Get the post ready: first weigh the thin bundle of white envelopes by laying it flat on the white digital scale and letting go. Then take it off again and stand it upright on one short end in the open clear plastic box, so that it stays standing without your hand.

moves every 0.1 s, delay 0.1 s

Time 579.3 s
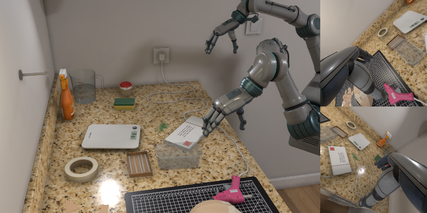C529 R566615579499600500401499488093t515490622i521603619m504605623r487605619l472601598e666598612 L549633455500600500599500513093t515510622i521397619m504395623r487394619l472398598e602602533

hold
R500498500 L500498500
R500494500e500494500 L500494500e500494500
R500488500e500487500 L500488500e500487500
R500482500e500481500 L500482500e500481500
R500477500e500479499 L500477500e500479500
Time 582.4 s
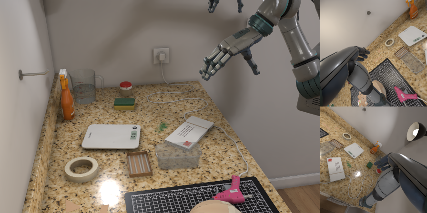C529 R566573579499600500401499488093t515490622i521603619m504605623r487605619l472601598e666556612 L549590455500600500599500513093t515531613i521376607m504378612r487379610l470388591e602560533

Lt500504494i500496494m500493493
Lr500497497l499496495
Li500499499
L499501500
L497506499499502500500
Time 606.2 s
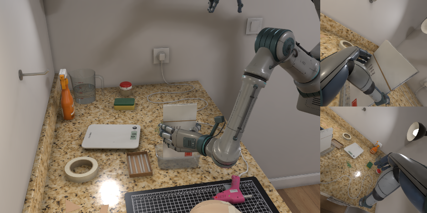C529 R566573579499600500401499488093t515490622i521603619m504605623r487605619l472601598e666556612 L518651485489520597599501511093t515517620i521391617m504393622r487393618l472403601e584576477

hold
L500501500499500500500
L500503500498500501500t497485502r500507502
L500505500498500501500
L500506500
L500505499t496485502i500518506r501511503
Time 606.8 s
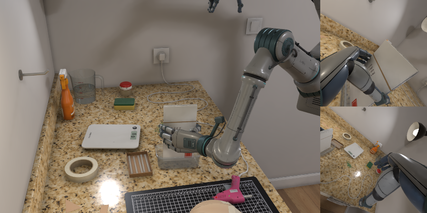C529 R566573579499600500401499488093t515490622i521603619m504605623r487605619l472601598e666556612 L518652485489522597599502511093t515517619i521391617m504394622r487394619l472403601e583576477

L500505499
L500505500
L500506500
L500506500
L500505500
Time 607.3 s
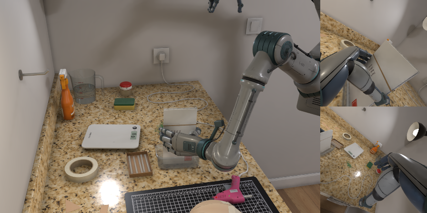C529 R566573579499600500401499488093t515490622i521603619m504605623r487605619l472601598e666556612 L518655485489522597599502511093t515518619i521392617m504394622r488394619l472403601e582579475

L501499500
hold
Lt493484502m500510501
hold
hold
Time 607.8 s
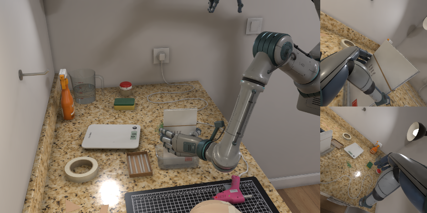C529 R566573579499600500401499488093t515490622i521603619m504605623r487605619l472601598e666556612 L518655485489522597599502511093t516518619i521392617m504394622r488395619l472403601e582579475

hold
Lt497490502i500510503m500506501r500506502
Lt500498500i500502500m500501500r500501500
Lt500502499i500498499m500498499r500500501l500498499
Lt500503498i500496498m500496498r500496499l500496498
Lt501505496i500491494m500492495r500490494l500491495
Lt502512492i500484486m500484488r500480485l497480485
Lt499513489i500486488m500482486l498482485
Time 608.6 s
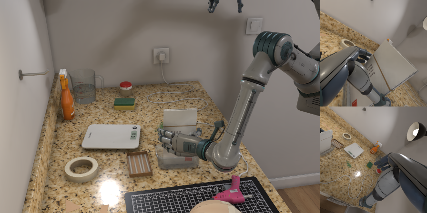C529 R566573579499600500401499488093t515490622i521603619m504605623r487605619l472601598e666556612 L518655485489522597599502511093t516524616i521384613m504387618r487387616l472396597e582579475

Lt498508492i500491491r500491492l498488488
Li500497497r500495496l499495494
Ll499497496
hold
hold
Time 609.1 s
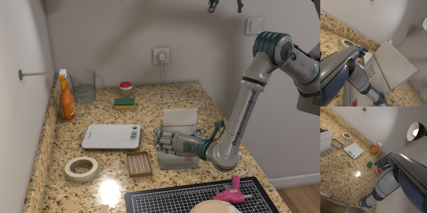C529 R566573579499600500401499488093t515490622i521603619m504605623r487605619l472601598e666556612 L518655485489522597599502511093t515535607i521372602m504371606r487371603l469379581e582579475

hold
L500500497
L501500493
L501500487
L502498480
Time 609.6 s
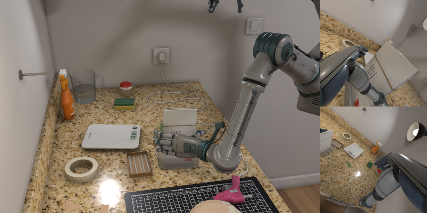C529 R566573579499600500401499488093t515490622i521603619m504605623r487605619l472601598e666556612 L518655483489522597599502511093t515535607i521372602m504371606r487371603l469379580e582579475

L503492473e501503495
L503484471e500500500
L502475475e505493501
L502470481e508489502
L502473488e504490506
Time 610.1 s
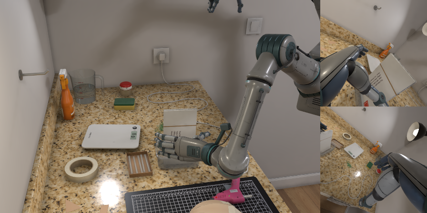C529 R566573579499600500401499488093t515490622i521603619m504605623r487605619l472601598e666556612 L520647469489523597599502511093t515535607i521372602m504371606r487371603l469379580e584579473

L501481493e501493508
L500491497
L499499499500500500500
hold
hold
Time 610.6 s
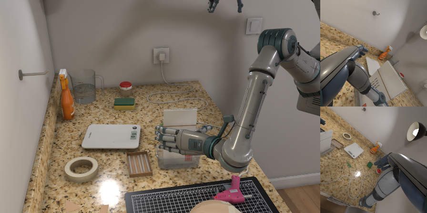C529 R566573579499600500401499488093t515490622i521603619m504605623r487605619l472601598e666556612 L520640466489523597599502511093t515535607i521372602m504371606r487371603l469379580e585576475

hold
hold
hold
hold
hold
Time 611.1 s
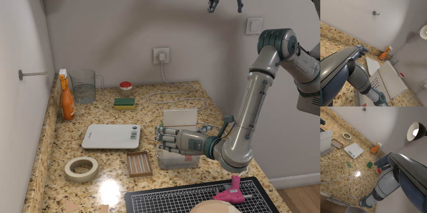C529 R566573579499600500401499488093t515490622i521603619m504605623r487605619l472601598e666556612 L520640466489523597599502511093t515535607i521372602m504371606r487371603l469379580e585576475

hold
hold
hold
hold
hold
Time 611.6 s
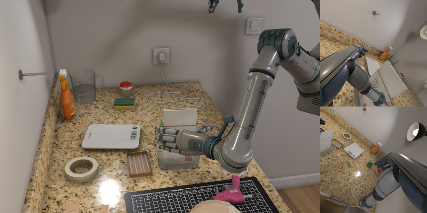C529 R566573579499600500401499488093t515490622i521603619m504605623r487605619l472601598e666556612 L520640466489523597599502511093t515535607i521372602m504371606r487371603l469379580e585576475

hold
hold
hold
hold
hold
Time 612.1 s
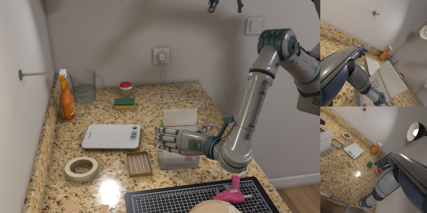C529 R566573579499600500401499488093t515490622i521603619m504605623r487605619l472601598e666556612 L520640466489523597599502511093t515535607i521372602m504371606r487371603l469379580e585576475

done
